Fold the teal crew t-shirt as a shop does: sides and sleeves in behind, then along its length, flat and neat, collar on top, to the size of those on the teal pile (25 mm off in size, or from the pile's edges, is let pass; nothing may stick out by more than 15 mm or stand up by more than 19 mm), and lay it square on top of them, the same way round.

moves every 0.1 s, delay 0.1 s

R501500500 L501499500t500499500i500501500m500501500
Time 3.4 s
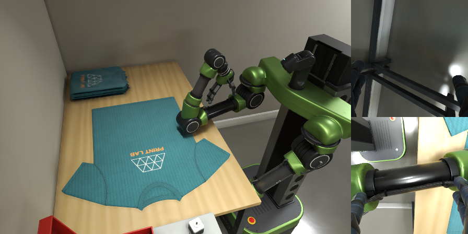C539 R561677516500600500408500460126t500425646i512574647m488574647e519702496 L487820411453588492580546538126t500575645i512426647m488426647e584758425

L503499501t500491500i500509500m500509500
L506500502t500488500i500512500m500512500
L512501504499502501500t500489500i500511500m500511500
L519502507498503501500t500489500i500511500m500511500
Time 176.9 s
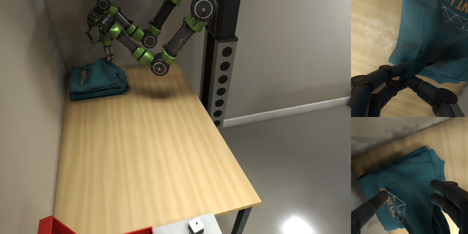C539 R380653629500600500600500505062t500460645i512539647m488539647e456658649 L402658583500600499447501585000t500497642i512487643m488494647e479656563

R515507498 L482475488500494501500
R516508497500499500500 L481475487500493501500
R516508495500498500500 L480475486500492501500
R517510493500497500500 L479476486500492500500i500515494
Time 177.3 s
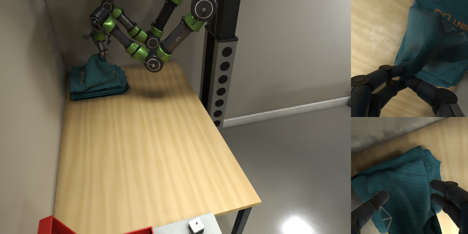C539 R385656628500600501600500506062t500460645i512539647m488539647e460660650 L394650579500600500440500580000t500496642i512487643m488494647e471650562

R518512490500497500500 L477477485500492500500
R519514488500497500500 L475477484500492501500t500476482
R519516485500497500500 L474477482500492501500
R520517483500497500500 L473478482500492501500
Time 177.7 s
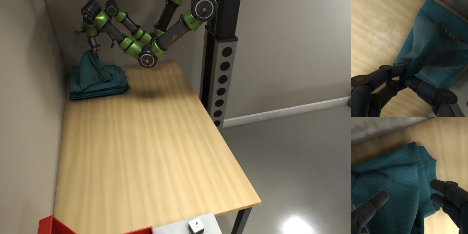C539 R390660624500600501600500510062t500460645i512539647m488539647e465663650 L387643574500600500433500574000t500496642i512487643m488494647e465644560

R521519481500497500500 L471479481500492500500
R522520480 L470480481500492501500
R521520480499498500500 L470481481500492501500
R519518481499498500500 L473482482500493501500
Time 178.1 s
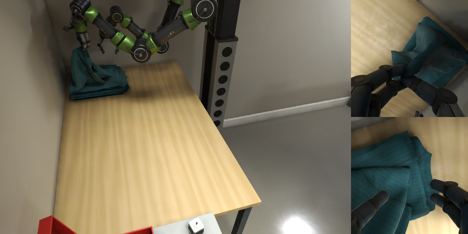C539 R398668617500600501599500513062t500460645i512539647m488539647e475667650 L375635566500600500425500567000t500496642i512487643m488494647e456633557

R516516483500498500500 L476485484500494501500
R513513486500498500500 L481488487499495501500
R510509490 L487492492499496501500
R507505493 L492494495
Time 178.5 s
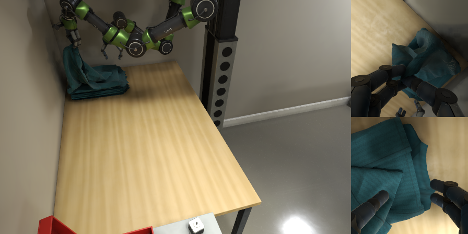C539 R403673611500600500599500515062t500460645i512539647m488539647e480668650 L367631561500600500421500562000t500496642i512487643m488494647e451625555

R504503497500499500500
hold
hold
L501499500
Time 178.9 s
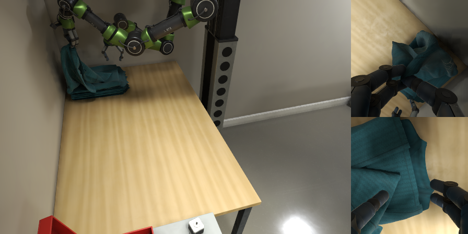C539 R403674611500600500599500516062t500460645i512539647m488539647e480669650 L365630561499600499421500561000t500496642i512487643m488494647e451624554

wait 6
R502499498t500505500i500495500m500495500
R502500495
R503502489500499500500t500505500i500495500m500495500
R503504483t500504500
R503507477500498500500t500511498i500492499m500492499
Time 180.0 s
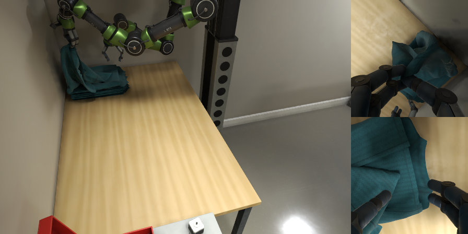C539 R404674609500600500599500516053t500464645i512535647m488535647e480669650 L365630561499600499421500561000t500496642i512487643m488494647e451624554

R504509473500498500500t500504500i500497500m500497500
R504513470499497500500t500498500i500501500m500501500
R504515469499497500500
R504518470499496501500
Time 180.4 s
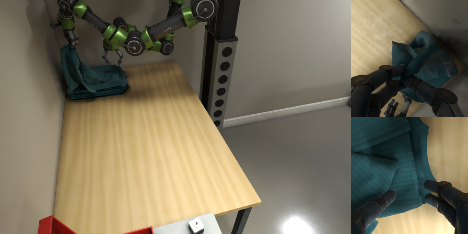C539 R405678599500600500598500519046t500468645i512531646m488531646e480668646 L365630561500600499421500561000t500496642i512487643m488494647e451624554

R504519471500496501500i500501500m500501500
R504521474500496500500
R503522476499497500500
R503524479499497500500
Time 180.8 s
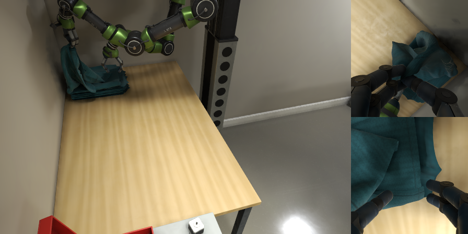C539 R406686589500600501597500524050t500466645i512533646m488533646e481668644 L365630561499600499421500561000t500496642i512487643m488494647e451624554

R503524482499497500500
R503522487
R502519490500498500500 L502499500500499500500
R501514494
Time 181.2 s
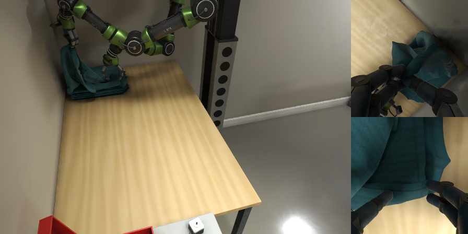C539 R406693583500600500596500527050t500466645i512533646m488533646e482668643 L365630561499600499421500561000t500496642i512487643m488494647e451624554

R501509496
hold
hold
R501500501
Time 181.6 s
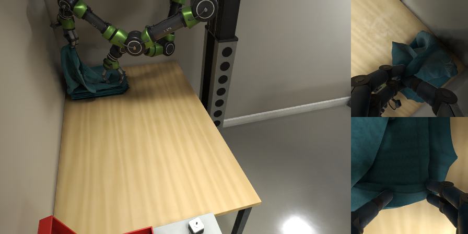C539 R406697581500600500596500528050t500466645i512533646m488533646e482668643 L366630561500600499420500560000t500496642i512487643m488494647e451624554

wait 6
R501500501
R501501501
hold
R500501500
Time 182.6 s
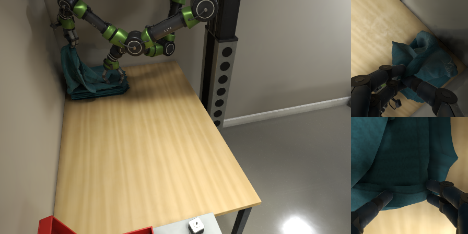C539 R406698581500600500596500528050t500466645i512533646m488533646e482668643 L366630561500600499420500560000t500496642i512487643m488494647e451624554

R500501500
hold
R501501500
Rt500500501
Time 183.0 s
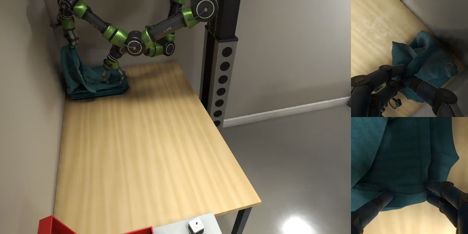C539 R406698581500600500596500528050t500466645i512533646m488533646e482668644 L366630561500600499420500560000t500496642i512487643m488494647e451624554

R501502501
R501502501
Rt500499500
hold
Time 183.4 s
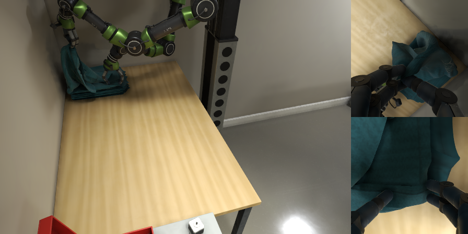C539 R406699581500600500596500528050t500466646i512533646m488533646e482668644 L366630561500600499420500560000t500496642i512487643m488494647e451624554

R501500500
hold
hold
R501500500
R501501500
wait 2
R501501501
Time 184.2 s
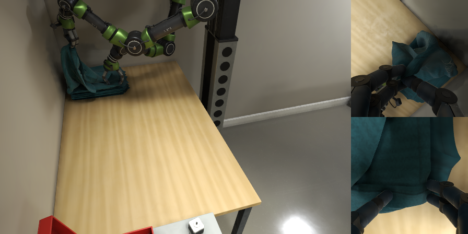C539 R406699581500600500596500528050t500466646i512533646m488533646e483668644 L366630561500600499420500560000t500496642i512487643m488494647e451624554

hold
R501502500
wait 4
R501501501500500500500
hold
Rt500505500i500495500m500495500
hold
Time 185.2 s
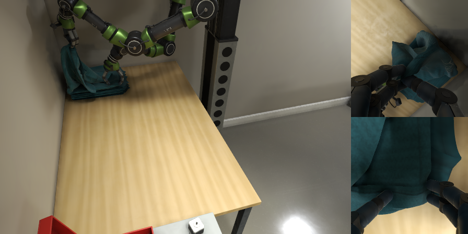C539 R406700581499600500596501528050t500466645i512533646m488533646e483668644 L366630561500600499420500560000t500496642i512487643m488494647e451624554

Rt500505500
Rt500505500i500495500m500495500
R501502500t500505500i500495500m500495500
Rt500505500i500495500
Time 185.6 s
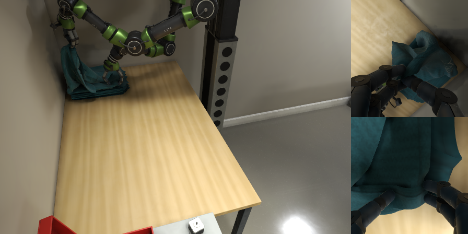C539 R406700581499600500596501528040t500470646i512527646m488527646e483668644 L366630561500600499420500560000t500496642i512487643m488494647e451624554

Rt500505500i500495500m500495500
R502501501t500505500i500495500m500495500
Rt500501500i500495500
R502502501i500495500m500495500
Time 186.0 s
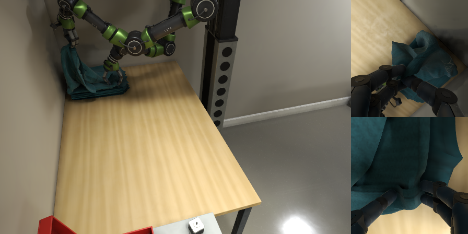C539 R406700581499600500596501528032t500473646i512522647m488522646e483668644 L366630561500600499420500560000t500496642i512487643m488494647e451624554

Ri500495500m500495500
Ri500495500m500495500
Ri500495500m500495500
Ri500494500m500495500
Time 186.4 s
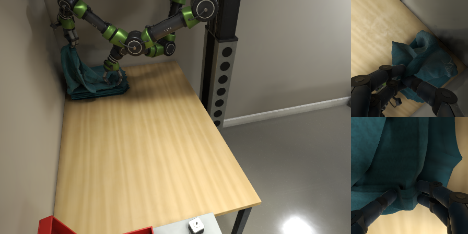C539 R406700581499600500596501528028t500472646i512518647m488517647e483668644 L366630561500600499420500560000t500496642i512487643m488494647e451624554

Ri500494500m500495500
Ri500494500m500495500
Ri500494500m500495500
Ri500493499m500495500
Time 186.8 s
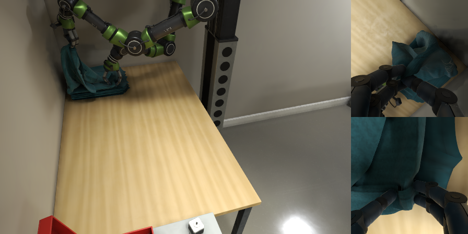C539 R406700581499600500596501528024t500472646i512513647m488512647e483668644 L366630561500600499420500560000t500496642i512487643m488494647e451624554

Ri500493499m500495500
Rt500501500i500493499m500494500
Ri500493500m500494500
Ri500493499m500494499
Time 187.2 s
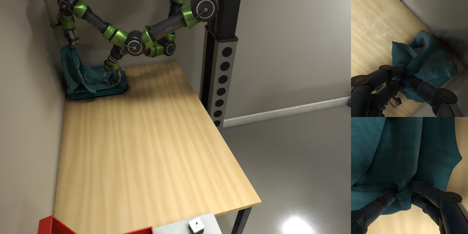C539 R406700581499600500596501528018t500472646i512507647m488506647e483668644 L366630561500600499420500560000t500496642i512487643m488494647e451624554

Rt500502500i500497499m500498499
Rt500516496i500488494m500490495
Rt500528489i500480488m500481489
Rt500535483i500474484m500476485
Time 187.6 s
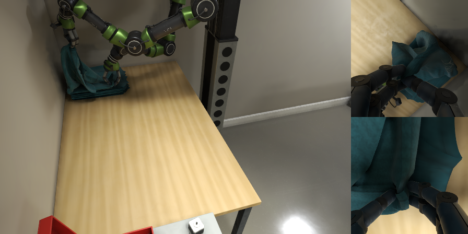C539 R406700581499600500596501528012t500473645i512504647m488502646e483668644 L366630561500600499420500560000t500496642i512487643m488494647e451624554

Rm500478486
hold
Rm500478487
hold
R501502501
hold
hold
R501501500
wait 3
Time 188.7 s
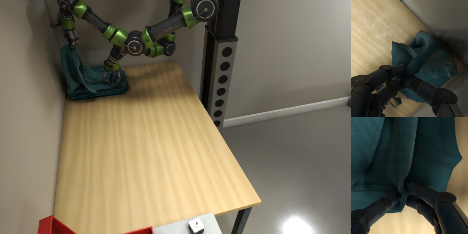C539 R406700581500600500596500528003t500480643i512500645m488499645e483668644 L366630561500600499420500560000t500496642i512487643m488494647e451624554

R501502501
hold
R501501501
hold
hold
R501502500
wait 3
R501500501 L501499499
R501498501500500500500 L502498497500499501500
R500493502500500501500 L504496493500498501500
R500488503 L506495490500497502500
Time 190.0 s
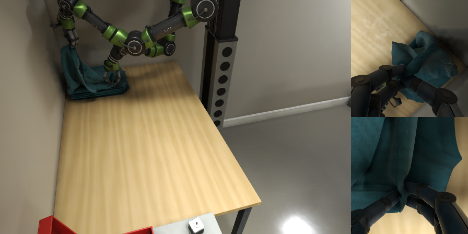C539 R406700581500600500596500528003t500480643i512500645m488499645e483668644 L366630560499600499420500560000t500496642i512487643m488494647e451624554

R500482503499500502500 L508493486500496503500
R500477504499500503500 L510492482500494504500
R499473505499501504500 L512491478500493504500
R499471506499501504500 L514491476499493504500
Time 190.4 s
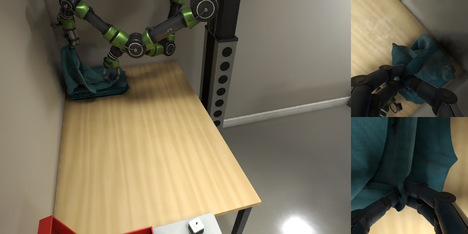C539 R406693582497600499596503528002t500480643i512500645m488499645e483668644 L368628555496600499417497556000t500496642i512487643m488494647e453627551

R498469506499501504500 L514490474499493504500
R498469506499501503500 L514490474499493504500
R498469507499501503500 L515490473500492504500
R498469507499501503500 L515490474500492505500
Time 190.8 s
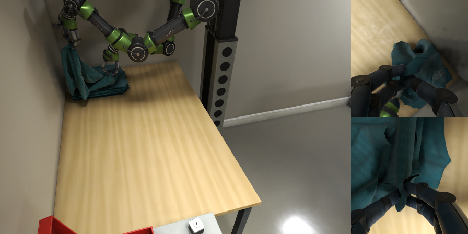C539 R404683584492600498596508526002t500480643i512500645m488499645e482667643 L373625545491600498413493548000t500496642i512487643m488494647e455631547

R497469508498501504500 L516490473499492505500
R497469508498501504500 L516490473499493505500
R497469509499501504500 L516490472499492504500
R497468509499501504500 L516490473500492504500
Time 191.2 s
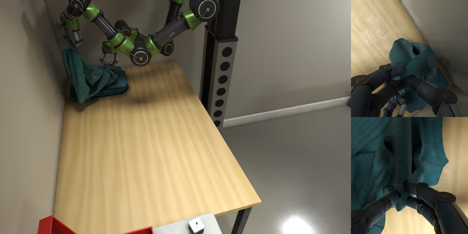C539 R403673586488599496596512525002t500480643i512500645m488499645e480667643 L377622537486599497409488541000t500496642i512487643m488494647e458633543

R497468509499501504500 L517491472500492504500
R497469509499501504500 L517491472499493505500
R496468509499501504500 L517491471499493505500
R496468510499501504500 L518491471499492505500
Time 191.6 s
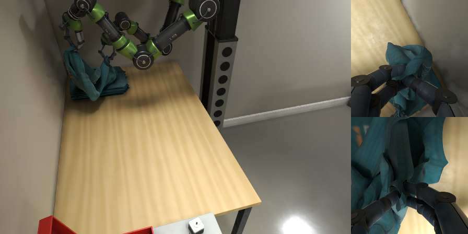C539 R402661590483598494595518524002t500480643i512499645m488499645e477665640 L383618525480598495407482531000t500496642i512487643m488494647e461636537

R496468510498501505500 L518491471500492505500
R496468511498502506500 L519491471500493506500
R495468511497502507500 L521491471500493507500
R494468512497503507500 L522491471500493508500
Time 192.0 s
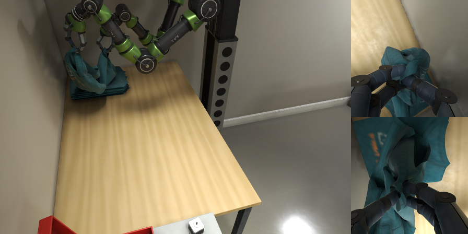C539 R400651592478597493595523522002t500480643i512499645m488499645e474664639 L388616516475597493406477524000t500496642i512487643m488494647e464637533

R494468512497502508500 L524491471501493508500
R493468512497502508500 L525491471501493508500
R492468512497502508500 L526492471501493508500
R491467513496503507500 L527492471500493508500
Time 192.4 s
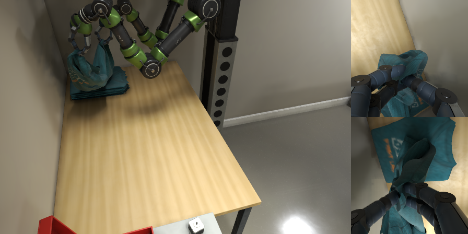C539 R397640596469595490593532519002t500480643i512499645m488499645e471662638 L396613505466594492407468515000t500496642i512487643m488494647e470641527

R491468514496503507500 L528492471500494508500
R491468514497502508500 L529492471500494508500
R490467514497502508500 L531492471501493507500
R490467514497502508500 L532492471501493507500
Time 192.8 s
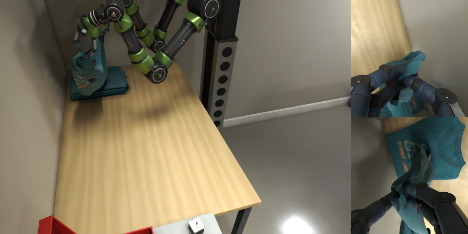C539 R393627601459590486589542514002t500480643i512499644m488499645e465659636 L406610493457590489410457507000t500496642i512487643m488494647e479645519

R489467515496502508500 L532492471501493508500
R489468515497502507500 L532493471500493508500
R489469515497502507500 L531492473500493507500
R490471514497502507500 L529493475500494507500
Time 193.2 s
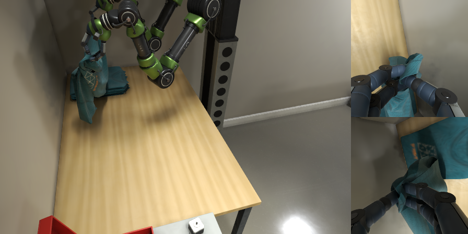C539 R389617605452586484586550511002t500480643i512499644m488498644e460656636 L416608483450586486413450500000t500496642i512487643m488494647e485647515

R491475513497502506500 L525494479500495506500
R493480511498502505500 L521495483500496505500
R495486508i500479487 L515496488500497503500
R497491506499501502500 L510498493t500476482m500527485
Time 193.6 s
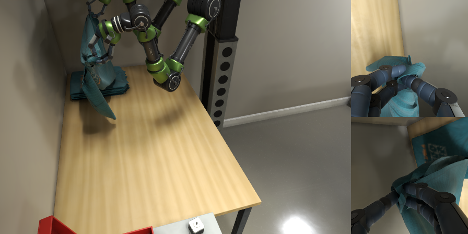C539 R385608609446582483583556507002t500480643i512499644m488498644e455653635 L425606475445582483418444494000t500496642i512487643m488494646e492649511

L506498497500499501500
hold
hold
hold
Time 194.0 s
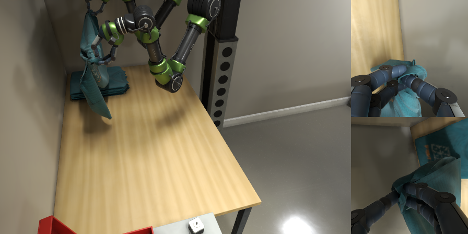C539 R384606610444581482582557506002t500480643i512499644m488498644e454652635 L427606472444581483419442493000t500496642i512487643m488494646e494650510

hold
hold
L501498502
hold
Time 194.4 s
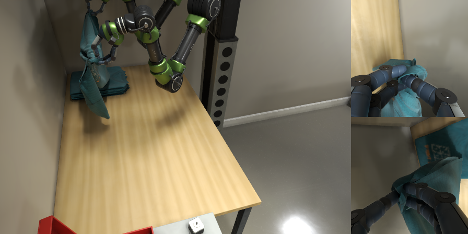C539 R384606610444581482582557506002t500480643i512499644m488498644e454652635 L427606472444581483419442493000t500496642i512487643m488494646e494650510

hold
hold
L502499502
hold
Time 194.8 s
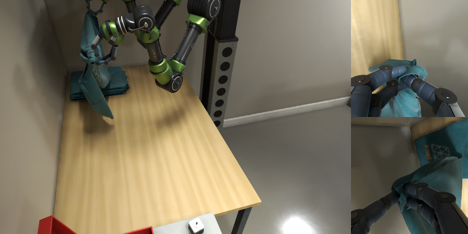C539 R384606610444581482582557506002t500480643i512499644m488498644e454652635 L427605473444581483419442493000t500496642i512487643m488494646e494649510

hold
hold
hold
hold
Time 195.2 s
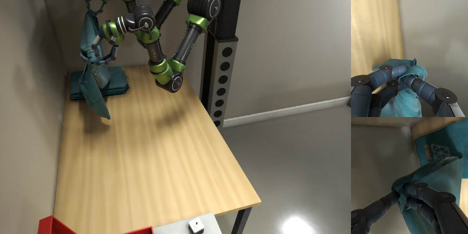C539 R384606610444581482582557506002t500480643i512499644m488498644e454652635 L427606473444581483419442493000t500496642i512487643m488494646e494650510

hold
hold
hold
hold
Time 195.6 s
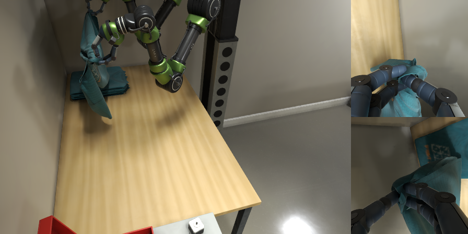C539 R384606610444581482582557506002t500480643i512499644m488498644e454652635 L427606473444581483419442493000t500496642i512487643m488494646e494650510

hold
hold
hold
hold
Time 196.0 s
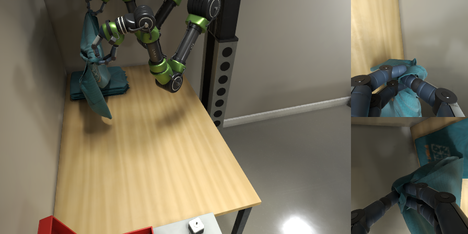C539 R384606610444581482582557506002t500480643i512499644m488498644e454652635 L427606473444581483419442493000t500496642i512487643m488494646e494650510

hold
hold
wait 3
B499502500
B495506500
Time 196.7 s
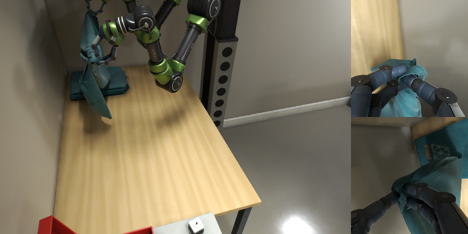C539 R384606610444581482582557506002t500480643i512499644m488498644e454652635 L427606473444581483419442493000t500496642i512487643m488494646e494650510

B490513501
B485520502
B480526502
B475532502
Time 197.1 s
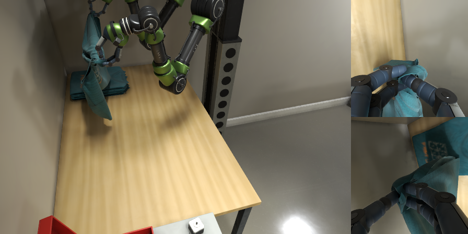C539 R392606604445581482582557506002t500480643i512499644m488498644e462652629 L436605467444581482419442493000t500496642i512487643m488494646e503650504

B471537502
B468542503
B465546503
L501499500 B462549503
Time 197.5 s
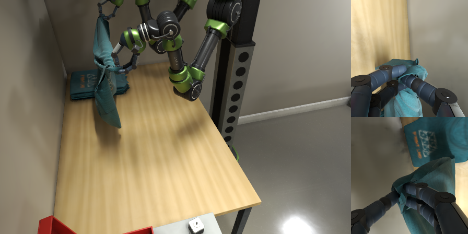C539 R410606588445581481582557507002t500480643i512499644m488498644e479652614 L455605452444581482419442492000t500496642i512487643m488494646e522650490

B459552504
B458554504
B457556504
B456556504
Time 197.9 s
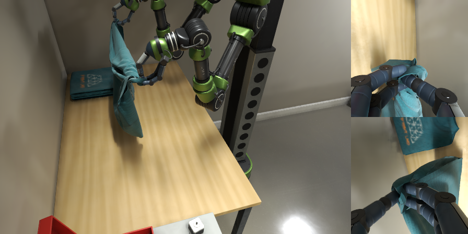C539 R434606569445581481582557508002t500480643i512499644m488498644e503652596 L481605433444581481419442491000t500496642i512487643m488495646e547650472

B457556504
B458555504
B459553504
B461550503
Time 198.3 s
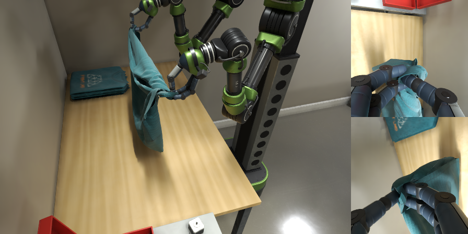C539 R456606551445581480581557509002t500480643i512499644m488498644e521652581 L504606416445581481419442490000t500496642i512487643m488495646e566650458

B464546503
B467542503
B471538503
B475533502
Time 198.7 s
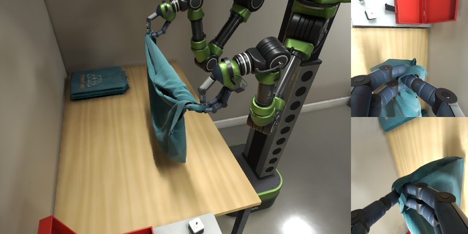C539 R476606535445581480581557510002t500480643i512499644m488498644e542652566 L526605400445581480419442489000t500496642i512487643m488495646e588650442

B479527502
B484521501
B489515501
B494508501
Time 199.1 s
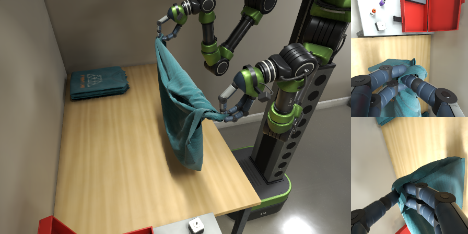C539 R488606526445581480581557510002t500480643i512499644m488498644e556652556 L538605391445581480419442489000t500496642i512487643m488495646e603650432

hold
hold
hold
hold
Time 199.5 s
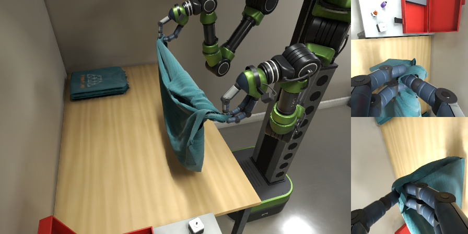C539 R488606526446581480582557510002t500480643i512499644m488498644e557652555 L538605392445581480419442489000t500496642i512487643m488495646e603650432

hold
hold
hold
hold
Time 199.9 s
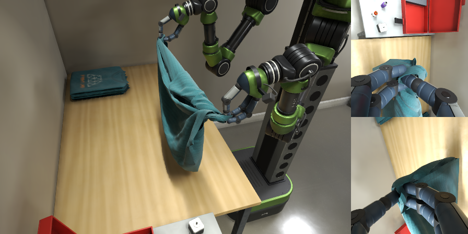C539 R489606525445581480581557510002t500480643i512499644m488498644e557652555 L539605391445581480419442489000t500496642i512487643m488495646e604650432

hold
hold
hold
hold
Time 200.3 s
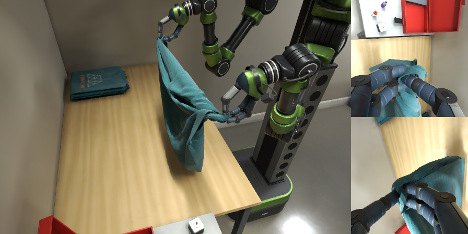C539 R489606526445581480581557510002t500480643i512499644m488498644e557652555 L539605391445581480419442489000t500496642i512487643m488495646e604650432

hold
hold
hold
hold
